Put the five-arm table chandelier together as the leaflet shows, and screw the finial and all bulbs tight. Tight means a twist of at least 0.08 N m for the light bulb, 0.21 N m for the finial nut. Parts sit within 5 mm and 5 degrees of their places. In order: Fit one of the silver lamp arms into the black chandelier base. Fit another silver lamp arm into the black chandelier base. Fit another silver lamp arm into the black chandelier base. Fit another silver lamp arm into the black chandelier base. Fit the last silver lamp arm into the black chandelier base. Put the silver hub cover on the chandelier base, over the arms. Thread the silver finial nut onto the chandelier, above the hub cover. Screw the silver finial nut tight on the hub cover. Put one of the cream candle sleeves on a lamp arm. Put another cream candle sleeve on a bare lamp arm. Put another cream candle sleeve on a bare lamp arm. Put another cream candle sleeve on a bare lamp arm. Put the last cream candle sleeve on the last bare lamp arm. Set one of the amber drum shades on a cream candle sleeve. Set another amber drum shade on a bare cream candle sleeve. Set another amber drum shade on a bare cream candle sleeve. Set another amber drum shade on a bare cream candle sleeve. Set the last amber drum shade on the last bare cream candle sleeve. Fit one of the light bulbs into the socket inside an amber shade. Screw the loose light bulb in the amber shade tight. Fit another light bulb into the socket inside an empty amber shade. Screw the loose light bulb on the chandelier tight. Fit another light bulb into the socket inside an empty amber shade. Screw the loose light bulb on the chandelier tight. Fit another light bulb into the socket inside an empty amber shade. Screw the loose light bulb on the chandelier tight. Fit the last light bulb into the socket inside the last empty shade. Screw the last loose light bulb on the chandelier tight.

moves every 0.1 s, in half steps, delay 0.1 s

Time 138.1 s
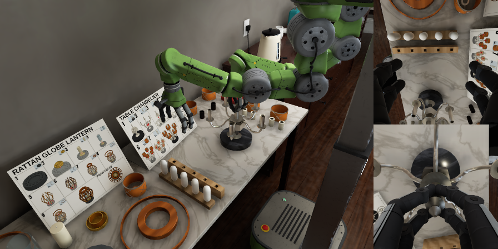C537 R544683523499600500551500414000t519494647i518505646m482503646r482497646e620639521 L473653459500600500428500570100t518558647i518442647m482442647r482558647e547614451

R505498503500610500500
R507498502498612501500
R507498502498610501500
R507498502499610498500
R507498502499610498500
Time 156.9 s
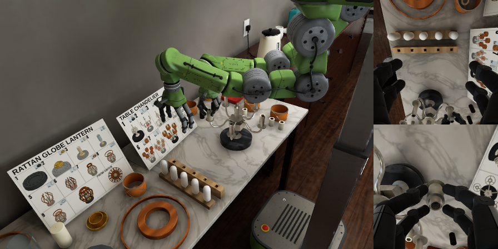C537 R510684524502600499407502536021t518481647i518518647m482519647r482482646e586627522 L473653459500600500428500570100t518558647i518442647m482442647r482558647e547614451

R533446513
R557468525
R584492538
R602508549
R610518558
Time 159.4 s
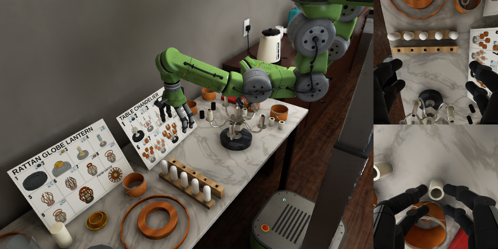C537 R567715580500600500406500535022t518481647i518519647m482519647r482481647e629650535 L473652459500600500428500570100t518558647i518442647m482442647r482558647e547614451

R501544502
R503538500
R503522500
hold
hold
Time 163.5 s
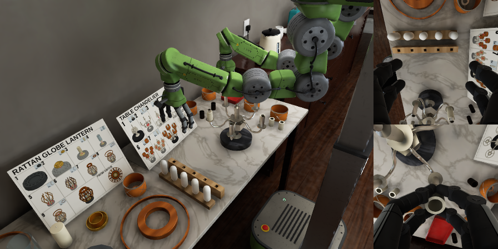C537 R534669556501600499406501535000t519495646i518508646m482505645r482493645e603632535 L473653459500600500428500570100t518558647i518442647m482442647r482558647e547614451

R503506500497500500500
R504512502
R503518503
R503522500
R504524499e503508500
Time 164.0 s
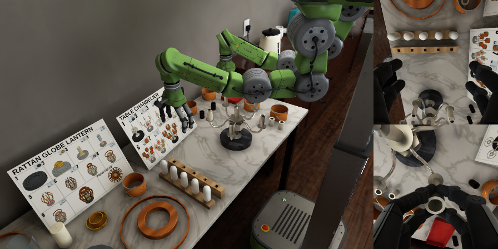C537 R534671556501600497406502535000t519495646i518508646m482505645r482493645e603634535 L473653459500600500428500570100t518558647i518442647m482442647r482558647e547614451

R504522499e503506500
R504514499e501504502
hold
hold
hold
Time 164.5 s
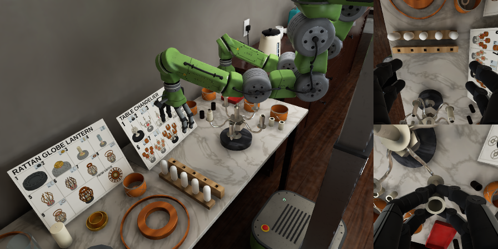C537 R534676556501600497407502535000t519495646i518508646m482505645r482493645e604635535 L473653459500600500428500570100t518558647i518442647m482442647r482558647e547614451

R503514500
R503528500
R503538500
R503540500
R504538499
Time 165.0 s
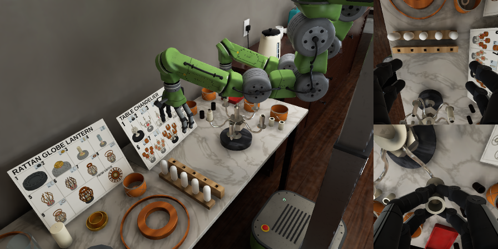C537 R534683556501600497407502535000t519495646i518508646m482505645r482493645e605638535 L473653459500600500428500570100t518558647i518442647m482442647r482558647e547614451

R504532499
R504518499t499504497i500490495m500492496r500509496
Rt499495500i500501499m500503500r500498500
Rt499489501i500508501m500511501r500491501
Rt499490501i500510501m500512501r500490501
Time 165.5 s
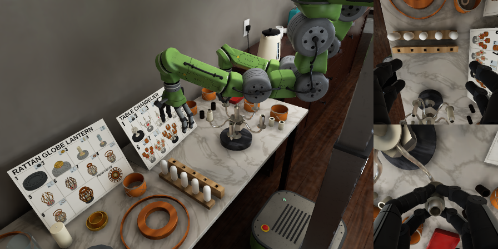C537 R534688556501600497407502535001t519492646i518509646m482507645r482492646e606640534 L473653459500600500428500570100t518558647i518442647m482442647r482558647e547614451

Rt499491501i500509501m500511501r500490501
Rt500497500i500504500m500504501r500495501
Ri500501500r500499500
Rt500501500i500499500m500499500
Rt500501500
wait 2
R503484500500512500500t500498500i500502500m500502500r500499500
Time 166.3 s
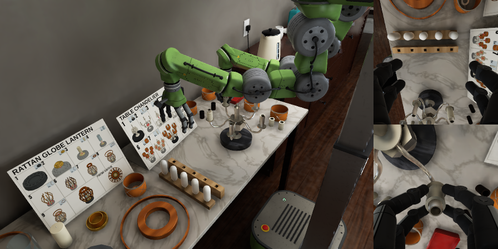C537 R534688556501600497407502535018t518483647i518517647m482517646r482482647e607640534 L473653459500600500428500570100t518558647i518442647m482442647r482558647e547614451

R503468500500524500500
R503454500499534498500
R503450500499538498500r500499500
R513452502500524500500
R528460505500510500500
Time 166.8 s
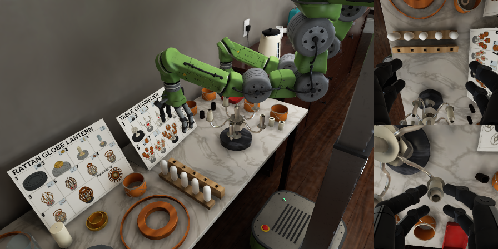C537 R534679556500600497418502558022t518481647i518519647m482519647r482481647e605638535 L473653459500600500428500570100t518558647i518442647m482442647r482558647e547614451

R553482509
R577506512502502499500
R600526514
R611540514502502499500
R617548509
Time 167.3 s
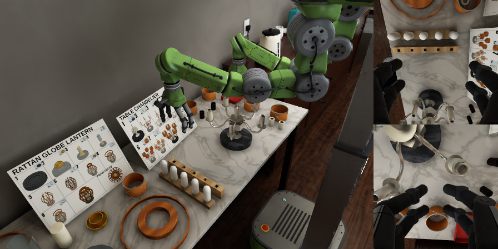C537 R553678559500600498420501560022t518481647i518519647m482519647r482481647e618641533 L473653459500600500428500570100t518558647i518442647m482442647r482558647e547614451

R619550499500504497500
R618550486
R616550475502504499500
R613550465
R608550456502502499500
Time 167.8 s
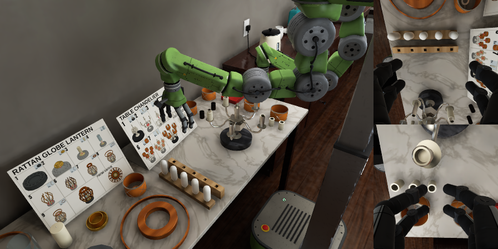C537 R583691556499600499422500563022t518481647i518519647m482519647r482481647e646650522 L473653459500600500428500570100t518558647i518442647m482442647r482558647e547614451

R604556449502504499500
R595560448
R575566455
R553570469500502500500
R531562484
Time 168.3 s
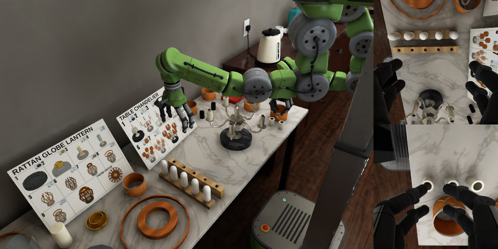C537 R607707543500600500424500565022t518481647i518519647m482519647r482481647e673649507 L474652459500600500428500570100t518558647i518442647m482442647r482558647e546614451

R515548492
R505526496
hold
hold
hold
R503518500500496500500
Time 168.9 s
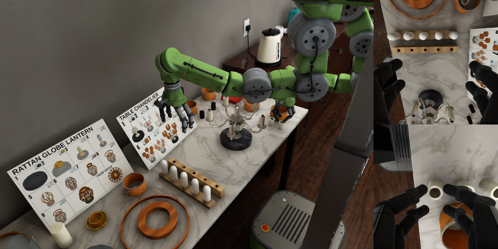C537 R610716542500600500424500565022t518481647i518519647m482519647r482481647e677648505 L473653460500600500428500570100t518558647i518442647m482442647r482558647e546614451

R503536497502494499500
R503540497
R502536499501498502500
R503522500
hold
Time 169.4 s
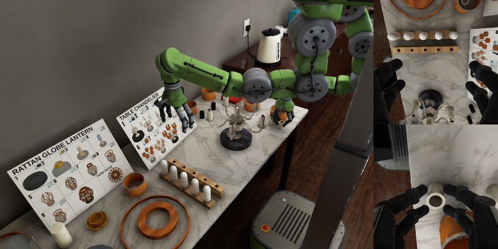C537 R610724542500600500422500563022t518481647i518519647m482519647r482481647e677648506 L473652460500600500428500570100t518558647i518442647m482442647r482558647e546614451

hold
Rt500503500i500497500m500497500r500503500
Rt500505500i500495500m500495500r500505500
R500500500t500505500i500495500m500495500r500505500
Rt500505500i500495500m500495500r500505500
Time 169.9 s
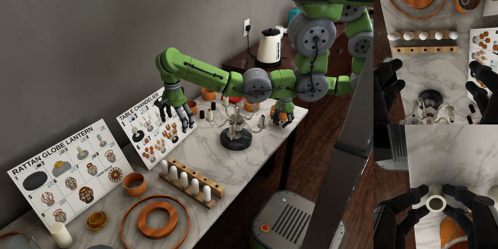C537 R610725542500600500422500563017t518483647i518517647m482517647r482483647e677648506 L473652459500600500428500570100t518558647i518442647m482442647r482558647e546614451

Rt500505500i500495500m500495500r500505500
Rt500505500i500495500m500495500r500505500
Rt500505500i500495500m500495500r500505500
Rt500500499i500494500m500499500r500501500
Rt500499500i500494500m500501500
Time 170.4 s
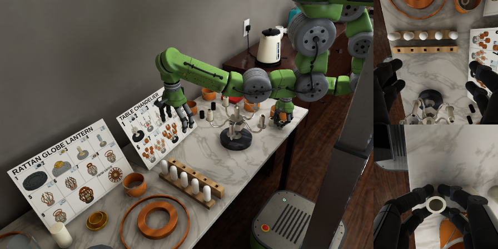C537 R610725542500600500422500563004t518491647i518510647m482511647r482490647e677648506 L473652460500600500428500570100t518558647i518442647m482442647r482558647e546614451

Rt500504499i500495498m500494498r500506498
Rt500510497i500491495m500488495r500513495
Rt500512495i500486492m500484493r500516493
Ri500487493
Rt499510496i500487494m500487494r500514494
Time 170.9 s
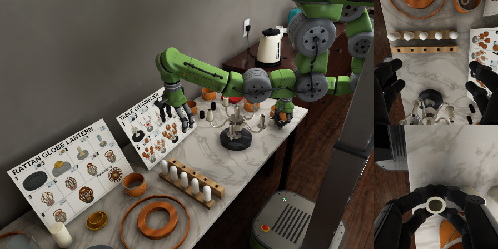C537 R610725542500600500422500563000t519493646i518506646m482507646r482493646e677648506 L473652460500600500428500570100t518558647i518442647m482442647r482558647e546614451

Rt499509496i500487494r500513494
Rm500487494
Rt499510496i500486493r500514493
R503496500i500485493m500486494r500515493
R502480499t499510495m500486493
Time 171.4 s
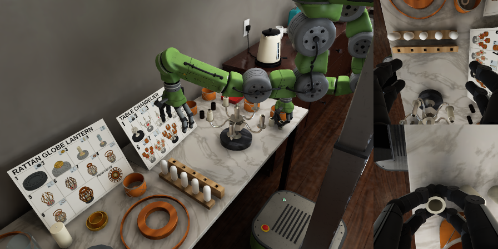C537 R610725542500600500422500563000t519495646i518505646m482506645r482494646e677648506 L473652460500600500428500570100t518558647i518442647m482442647r482558647e546614451

R500458497t499508496i500486493m500485493r500516492
R495432491500496500500
R487412485500492500500
R475398471500488500500
R460394458500482500500
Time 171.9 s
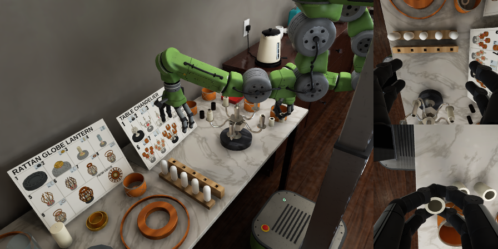C537 R607708539499600501420499560000t520498645i518504645m482506645r482494646e678647507 L473652459500600500428500570100t518558647i518442647m482442647r482558647e546614451

R447398443499476498500
R439406434499472498500
R431416428500470500500
R426426422500468500500
R424428420497468500500
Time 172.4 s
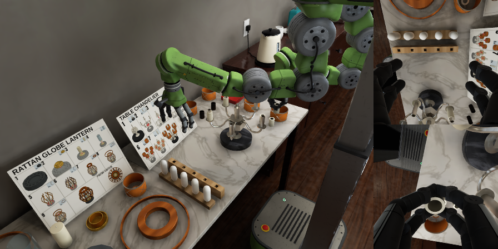C537 R592683523499600502408498539000t520498645i518504645m482506646r482494646e667648520 L473652460500600500428500570100t518558647i518442647m482442647r482558647e546614451

R427430420497468500500
R435436429498470501500m500485493
R446450441500474503500
R462474456498482501500
R475496471498488501500
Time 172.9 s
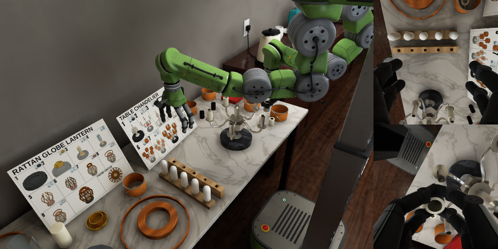C537 R574668505499600502401499514000t520498645i518504645m482505646r482494646e646635520 L473653459500600500428500570100t518558647i518442647m482442647r482558647e547614451

R488504486
R499502496
hold
hold
R502504499502500499500
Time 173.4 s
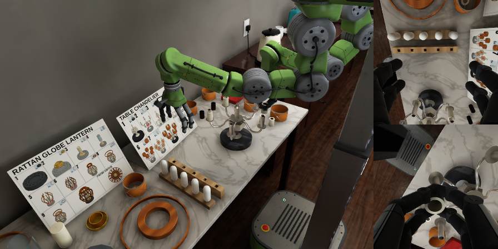C537 R571668502498600501401498510000t520498645i518504645m482505646r482494646e642635519 L473652459500600500428500570100t518558647i518442647m482442647r482558647e547614451

R499512498503500497500
R499520498e497504500
R502524499e503506500
R503524500
R504522502
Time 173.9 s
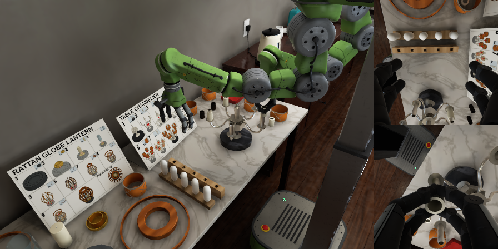C537 R571673502500600503401500510000t520498645i518504645m482505646r482494646e641635519 L473653459500600500428500570100t518558647i518442647m482442647r482558647e546614451

R503514500
hold
hold
hold
R503514500e504500502
R504530502e507504502
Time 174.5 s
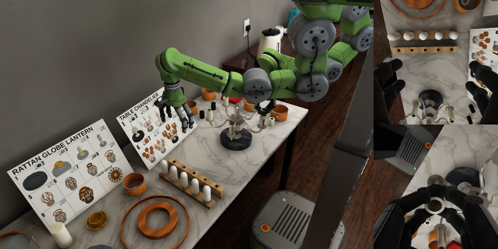C537 R571676502500600503401499510000t520498645i518504645m482505646r482494646e642638519 L473653459500600500428500570100t518558647i518442647m482442647r482558647e546614451

R504540502
R503542500
R501538502
R501532502
R503518500t499502498i500492496m500491496r500510495
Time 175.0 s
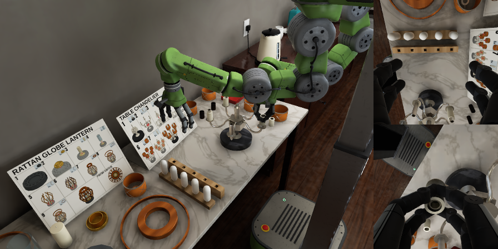C537 R571686502500600503401500510000t520498645i518504645m482505646r482494646e643641520 L473653459500600500428500570100t518558647i518442647m482442647r482558647e546614451

R503506500t499492500i500504499m500503499r500499498
Rt499486502i500512502m500511501r500491501
Rt499485502i500514502m500512501r500490501
Rt498488502i500513502m500511501r500490501
Rt499496501i500506501m500504501r500495501
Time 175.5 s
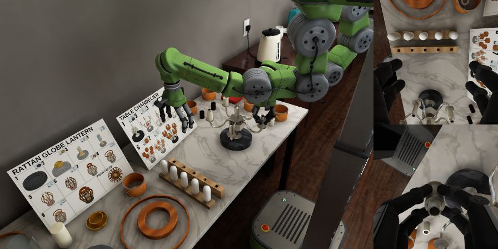C537 R571688502500600503401499510011t519486646i518513646m482514646r482487646e644642520 L473653459500600500428500570100t518558647i518442647m482442647r482558647e546614451

Rt500501500i500501500r500499500
Rm500499500
hold
hold
R503484500501510502500t500498500i500501500m500502500r500499500
R503470500501522502500
